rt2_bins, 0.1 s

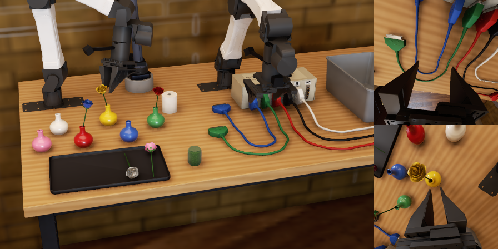R 210 -137 904, 27 -20 -94, -73 -68 -6, 22. L 398 296 907, -6 0 -100, -2 100 0, 75. Camera 1828 -329 1647, -85 23 -47, 26 96 0

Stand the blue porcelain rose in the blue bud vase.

0 125 121 133 135 123 96 181 128 128 128 128 128 128 0
